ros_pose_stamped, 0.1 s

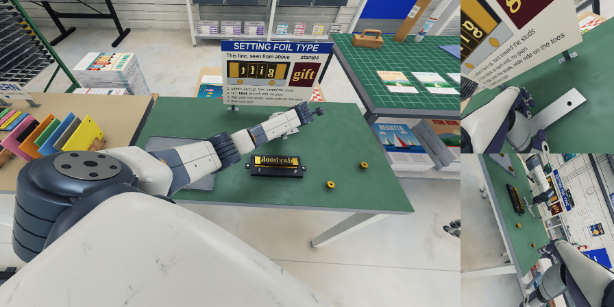R 469 -340 209, 41 -12 -91, 48 87 10, 96, tips 15 -12 123, 21 106 124, 4 106 125, -13 107 122, -28 104 102. L 707 217 25, 0 0 -100, -58 -81 0, 31, tips 16 -15 108, 16 -79 108, 6 -44 75, -10 -40 66, -22 -39 59. Base. Head 37 54. Camera 108 44 649, 47 36 -81, 60 -80 0
right_pose: {position: {x: 0.4690, y: -0.3398, z: 0.2089}, orientation: {x: 0.252, y: 0.943, z: -0.004, w: 0.217}}
right_gripper: {position: 0.0960}
right_thumb: {thumb_x: 0.0150, thumb_y: -0.0121, thumb_z: 0.1231}
right_index: {index_x: 0.0211, index_y: 0.1057, index_z: 0.1242}
right_middle: {middle_x: 0.0040, middle_y: 0.1063, middle_z: 0.1253}
right_ring: {ring_x: -0.0125, ring_y: 0.1067, ring_z: 0.1216}
right_little: {little_x: -0.0281, little_y: 0.1044, little_z: 0.1022}
left_pose: {position: {x: 0.7066, y: 0.2171, z: 0.0250}, orientation: {x: -0.952, y: 0.305, z: 0.002, w: 0.000}}
left_gripper: {position: 0.0314}
left_thumb: {thumb_x: 0.0159, thumb_y: -0.0147, thumb_z: 0.1081}
left_index: {index_x: 0.0159, index_y: -0.0786, index_z: 0.1084}
left_middle: {middle_x: 0.0062, middle_y: -0.0436, middle_z: 0.0746}
left_ring: {ring_x: -0.0099, ring_y: -0.0400, ring_z: 0.0663}
left_little: {little_x: -0.0216, little_y: -0.0385, little_z: 0.0594}
base: {forward: 0.0000, left: 0.0000, turn_left: 0.000}
head: {pan: 0.646, tilt: 0.938}

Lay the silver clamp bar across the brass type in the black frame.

right_pose: {position: {x: 0.4690, y: -0.3399, z: 0.2087}, orientation: {x: 0.252, y: 0.943, z: -0.004, w: 0.217}}
right_thumb: {thumb_x: 0.0149, thumb_y: -0.0120, thumb_z: 0.1231}
right_index: {index_x: 0.0211, index_y: 0.1056, index_z: 0.1242}
left_pose: {position: {x: 0.7080, y: 0.2169, z: 0.0180}, orientation: {x: -0.954, y: 0.300, z: 0.002, w: 0.000}}
left_gripper: {position: 0.0320}
left_thumb: {thumb_x: 0.0152, thumb_y: -0.0143, thumb_z: 0.1084}
left_index: {index_x: 0.0158, index_y: -0.0787, index_z: 0.1083}
left_middle: {middle_x: 0.0064, middle_y: -0.0436, middle_z: 0.0750}
left_ring: {ring_x: -0.0097, ring_y: -0.0401, ring_z: 0.0668}
left_little: {little_x: -0.0214, little_y: -0.0385, little_z: 0.0593}
head: {pan: 0.648, tilt: 0.935}
